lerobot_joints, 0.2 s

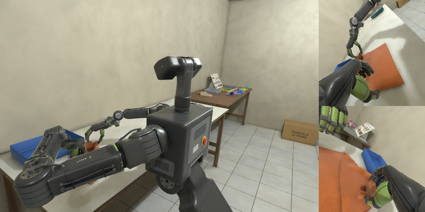R joints 75 28 -83 72 92 -32 -19, 627 -20 879, 19 24 -95, 55 78 30, 49, tips 15 15 124, 21 79 125, 4 79 125, -13 79 122, -28 82 109. L joints 66 63 -67 107 100 -58 -31, 457 199 905, 3 -6 -100, -37 93 -7, 49, tips 15 -15 124, 21 -79 125, 4 -79 125, -13 -80 122, -28 -82 109. Torso joints 375. Base. Camera -318 694 1438, 53 -81 -27, -83 -56 5
{"right_j1.pos": 74.9, "right_j2.pos": 27.6, "right_j3.pos": -82.9, "right_j4.pos": 72.4, "right_j5.pos": 92.3, "right_j6.pos": -32.4, "right_j7.pos": -19.3, "right_grip.pos": 51, "right_thumb_x.pos": 14.6, "right_thumb_y.pos": 14.8, "right_thumb_z.pos": 124.4, "right_index_x.pos": 21.0, "right_index_y.pos": 78.8, "right_index_z.pos": 125.0, "right_middle_x.pos": 3.9, "right_middle_y.pos": 79.1, "right_middle_z.pos": 125.2, "right_ring_x.pos": -13.0, "right_ring_y.pos": 79.4, "right_ring_z.pos": 121.7, "right_little_x.pos": -27.8, "right_little_y.pos": 81.7, "right_little_z.pos": 109.3, "left_j1.pos": 66.5, "left_j2.pos": 62.7, "left_j3.pos": -67.4, "left_j4.pos": 106.9, "left_j5.pos": 99.9, "left_j6.pos": -57.9, "left_j7.pos": -31.5, "left_grip.pos": 52, "left_thumb_x.pos": 14.6, "left_thumb_y.pos": -14.6, "left_thumb_z.pos": 124.3, "left_index_x.pos": 21.4, "left_index_y.pos": -79.1, "left_index_z.pos": 125.0, "left_middle_x.pos": 4.4, "left_middle_y.pos": -79.1, "left_middle_z.pos": 125.1, "left_ring_x.pos": -12.7, "left_ring_y.pos": -79.7, "left_ring_z.pos": 121.5, "left_little_x.pos": -27.7, "left_little_y.pos": -81.9, "left_little_z.pos": 109.4, "t1.pos": 374.6, "forward.pos": 0.0, "left.pos": 0.0, "turn_left.pos": 0.0}

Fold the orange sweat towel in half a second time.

{"right_j1.pos": 76.2, "right_j2.pos": 28.6, "right_j3.pos": -82.6, "right_j4.pos": 73.8, "right_j5.pos": 93.3, "right_j6.pos": -35.2, "right_j7.pos": -20.0, "right_grip.pos": 52, "right_thumb_x.pos": 14.7, "right_thumb_y.pos": 14.6, "right_thumb_z.pos": 124.4, "right_index_x.pos": 21.0, "right_index_y.pos": 79.0, "right_index_z.pos": 125.1, "right_middle_x.pos": 4.0, "right_middle_y.pos": 79.2, "right_middle_z.pos": 125.2, "right_ring_x.pos": -13.0, "right_ring_y.pos": 79.6, "right_ring_z.pos": 121.8, "right_little_x.pos": -27.7, "right_little_y.pos": 81.9, "right_little_z.pos": 109.3, "left_j1.pos": 66.5, "left_j2.pos": 62.7, "left_j3.pos": -67.4, "left_j4.pos": 106.9, "left_j5.pos": 99.9, "left_j6.pos": -57.9, "left_j7.pos": -31.5, "left_grip.pos": 52, "left_thumb_x.pos": 14.8, "left_thumb_y.pos": -15.1, "left_thumb_z.pos": 124.3, "left_index_x.pos": 21.4, "left_index_y.pos": -79.2, "left_index_z.pos": 125.0, "left_middle_x.pos": 4.1, "left_middle_y.pos": -79.5, "left_middle_z.pos": 125.6, "left_ring_x.pos": -12.6, "left_ring_y.pos": -79.6, "left_ring_z.pos": 121.6, "left_little_x.pos": -27.6, "left_little_y.pos": -81.3, "left_little_z.pos": 109.4, "t1.pos": 374.6, "forward.pos": 0.0, "left.pos": 0.0, "turn_left.pos": 0.0}
